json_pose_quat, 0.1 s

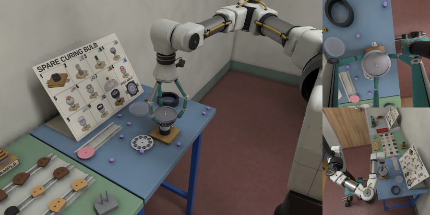R 495 -98 102, 0 0 -100, -77 64 0, 86, tips 0 -50 199, 43 24 199, -43 25 200. Base. Camera 100 528 644, 45 -69 -57, -83 -55 0
{"arm": {"position": [0.495, -0.098, 0.102], "rotation": [0.000, 0.427, -0.904, -0.002], "gripper": 0.086, "thumb": [0.000, -0.050, 0.199], "index": [0.043, 0.024, 0.199], "middle": [-0.043, 0.025, 0.200]}, "base": [0.000, 0.000, 0.000]}

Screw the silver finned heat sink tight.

{"arm": {"rotation": [0.000, 0.118, -0.993, -0.003], "gripper": 0.072, "thumb": [0.000, -0.041, 0.198], "index": [0.030, 0.018, 0.198], "middle": [-0.031, 0.017, 0.198]}}
